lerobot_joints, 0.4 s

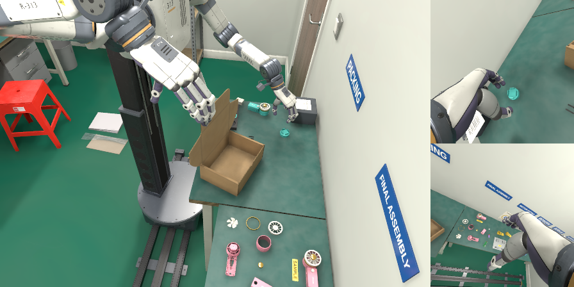R joints 43 123 -25 114 116 -63 9, 379 -472 607, 0 0 -100, 100 0 0, 96, tips 15 -12 123, 21 106 124, 4 106 125, -13 107 122, -28 104 102. L joints 17 31 -40 96 21 -55 23, 531 164 101, 0 0 -100, -95 31 0, 56, tips 15 -12 124, 24 -82 126, 6 -83 125, -10 -40 66, -21 -40 60. Torso joints 896. Base. Camera 594 -854 965, -24 64 -73, 93 36 1
{"right_j1.pos": 43.3, "right_j2.pos": 122.8, "right_j3.pos": -24.7, "right_j4.pos": 114.5, "right_j5.pos": 115.6, "right_j6.pos": -63.3, "right_j7.pos": 9.2, "right_grip.pos": 100, "right_thumb_x.pos": 14.9, "right_thumb_y.pos": -12.0, "right_thumb_z.pos": 123.1, "right_index_x.pos": 21.1, "right_index_y.pos": 105.6, "right_index_z.pos": 124.2, "right_middle_x.pos": 3.9, "right_middle_y.pos": 106.3, "right_middle_z.pos": 125.3, "right_ring_x.pos": -12.6, "right_ring_y.pos": 106.7, "right_ring_z.pos": 121.6, "right_little_x.pos": -28.2, "right_little_y.pos": 104.4, "right_little_z.pos": 102.2, "left_j1.pos": 17.3, "left_j2.pos": 31.4, "left_j3.pos": -40.1, "left_j4.pos": 95.6, "left_j5.pos": 21.1, "left_j6.pos": -54.9, "left_j7.pos": 23.2, "left_grip.pos": 58, "left_thumb_x.pos": 14.9, "left_thumb_y.pos": -11.7, "left_thumb_z.pos": 124.3, "left_index_x.pos": 23.6, "left_index_y.pos": -82.2, "left_index_z.pos": 125.6, "left_middle_x.pos": 5.9, "left_middle_y.pos": -83.0, "left_middle_z.pos": 125.3, "left_ring_x.pos": -9.9, "left_ring_y.pos": -40.1, "left_ring_z.pos": 66.2, "left_little_x.pos": -21.5, "left_little_y.pos": -39.5, "left_little_z.pos": 59.8, "t1.pos": 895.5, "forward.pos": 0.0, "left.pos": 0.0, "turn_left.pos": 0.0}

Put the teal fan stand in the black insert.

{"right_j1.pos": 43.5, "right_j2.pos": 122.8, "right_j3.pos": -24.8, "right_j4.pos": 114.5, "right_j5.pos": 115.7, "right_j6.pos": -63.3, "right_j7.pos": 9.1, "right_grip.pos": 100, "right_thumb_x.pos": 14.9, "right_thumb_y.pos": -12.0, "right_thumb_z.pos": 123.1, "right_index_x.pos": 21.1, "right_index_y.pos": 105.6, "right_index_z.pos": 124.3, "right_middle_x.pos": 3.9, "right_middle_y.pos": 106.3, "right_middle_z.pos": 125.3, "right_ring_x.pos": -12.6, "right_ring_y.pos": 106.7, "right_ring_z.pos": 121.6, "right_little_x.pos": -28.2, "right_little_y.pos": 104.3, "right_little_z.pos": 102.2, "left_j1.pos": 21.9, "left_j2.pos": 27.7, "left_j3.pos": -43.3, "left_j4.pos": 80.8, "left_j5.pos": 27.3, "left_j6.pos": -44.6, "left_j7.pos": 13.6, "left_grip.pos": 58, "left_thumb_x.pos": 15.0, "left_thumb_y.pos": -12.1, "left_thumb_z.pos": 124.3, "left_index_x.pos": 23.5, "left_index_y.pos": -82.4, "left_index_z.pos": 125.5, "left_middle_x.pos": 5.9, "left_middle_y.pos": -83.5, "left_middle_z.pos": 125.3, "left_ring_x.pos": -10.0, "left_ring_y.pos": -39.9, "left_ring_z.pos": 66.3, "left_little_x.pos": -20.9, "left_little_y.pos": -39.5, "left_little_z.pos": 59.1, "t1.pos": 895.6, "forward.pos": 0.1, "left.pos": 0.0, "turn_left.pos": 0.0}
